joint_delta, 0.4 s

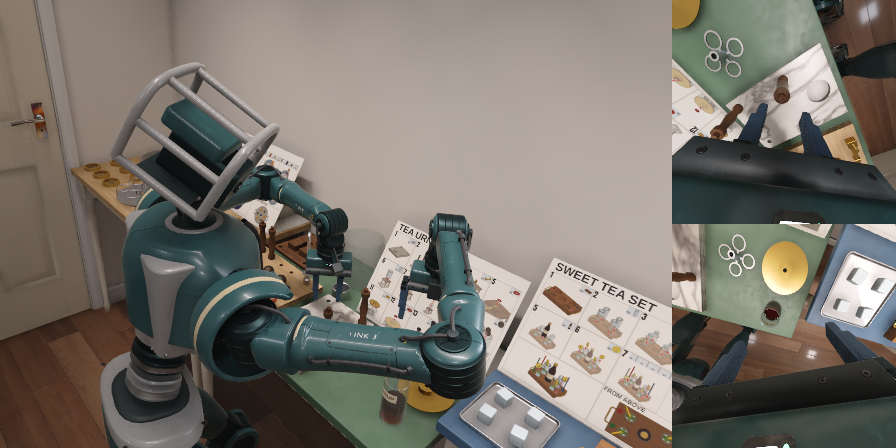R joints 105 52 -90 105 102 -99 12, 439 -233 285, 0 1 -100, 67 -74 0, 110. L joints 87 29 -88 115 -92 92 -36, 370 62 175, 1 0 -100, -84 54 -1, 45. Torso joints 353. Base. Camera -192 -808 907, 49 74 -45, 85 -52 7

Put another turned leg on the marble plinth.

L500671517547512508376500
